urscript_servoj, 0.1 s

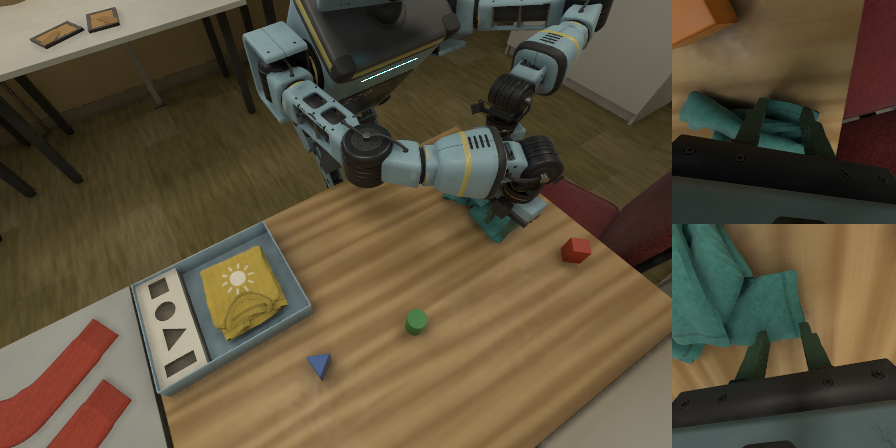R joints 125 1 -87 58 87 -92 -36, 614 14 785, 0 -1 -100, 100 6 0, 37. L joints 142 35 -108 119 91 -74 61, 468 125 783, 10 -3 -99, 35 93 1, 40. Torso joints 254. Base. Camera 814 -499 1456, -51 24 -83, 51 86 -6
servoj([2.1820, 0.0134, -1.5221, 1.0126, 1.5259, -1.6066, -0.6304]) # right
rq_move(169) # right
servoj([2.4764, 0.6189, -1.8847, 2.0774, 1.5953, -1.2875, 1.0712]) # left
rq_move(162) # left
set_torso([0.254])
set_base([0.000, 0.000, 0.0000])

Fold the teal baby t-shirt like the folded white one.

servoj([2.1656, 0.0156, -1.5264, 1.0173, 1.5145, -1.5934, -0.6284]) # right
servoj([2.4573, 0.6142, -1.8937, 2.0670, 1.5732, -1.2757, 1.0706]) # left
set_base([0.000, 0.000, -0.0001])
